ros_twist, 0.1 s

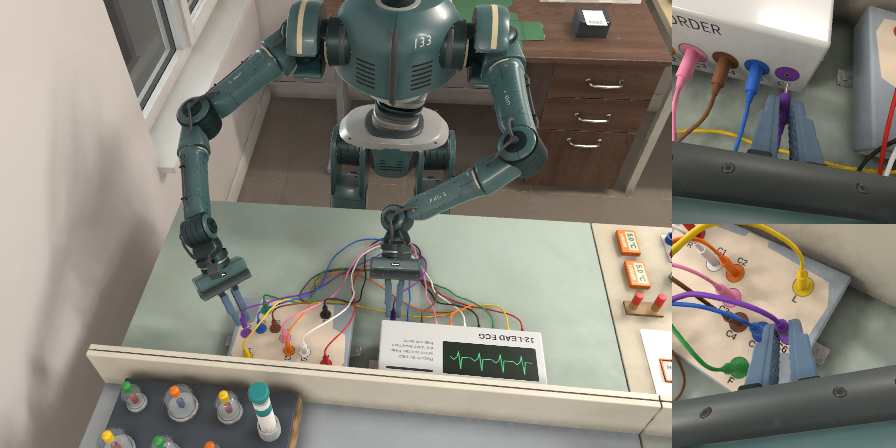R 642 -286 89, 48 42 -77, 66 -75 0, 11. L 567 38 46, 77 2 -64, 2 -100 -2, 11. Base. Camera 1301 48 1145, -66 -12 -74, -13 99 -4

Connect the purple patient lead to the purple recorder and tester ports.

right_twist: {linear: {x: -0.008, y: 0.003, z: -0.013}, angular: {x: 0.00, y: 0.00, z: 0.00}}
right_gripper: {position: 0.000}
left_twist: {linear: {x: 0.013, y: 0.007, z: -0.002}, angular: {x: 0.00, y: 0.00, z: 0.00}}
left_gripper: {position: 0.000}
cmd_vel: {linear: {x: 0.000, y: 0.000}, angular: {z: 0.00}}
